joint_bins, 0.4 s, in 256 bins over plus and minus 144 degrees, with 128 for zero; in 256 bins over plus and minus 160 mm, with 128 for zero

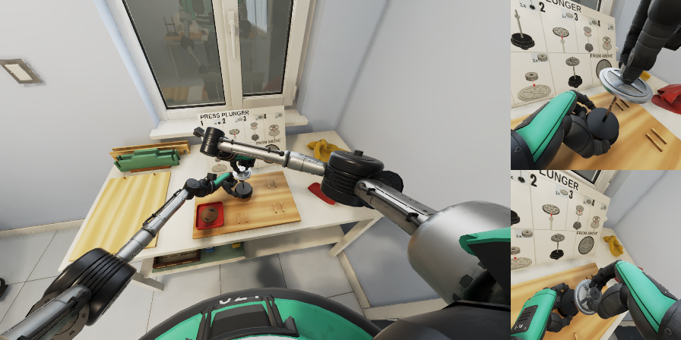R joints 63 8 -77 74 27 -104 110, 528 -27 958, 0 0 -100, 62 -78 0, 17, tips 15 31 124, 24 62 125, 6 64 125, -10 43 56, -22 42 51. L joints 32 13 -41 52 92 -36 -14, 532 -17 826, -19 -74 -65, -97 25 0, 41, tips 16 -8 124, 16 -83 125, 6 -45 63, -10 -43 56, -22 -41 51. Torso joints 376. Base. Head -9 47. Camera 87 -11 1433, 66 -10 -74, -15 -99 0

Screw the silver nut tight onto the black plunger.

128 129 128 129 128 129 127 45 128 117 131 129 134 130 128 134 130 128 128 128 128 128 128 128 128 128 128 128 128 128 67 128 128 128 128 128 128 128 128 128 128 128 128 128 128 128 128 128 128 128 128 128
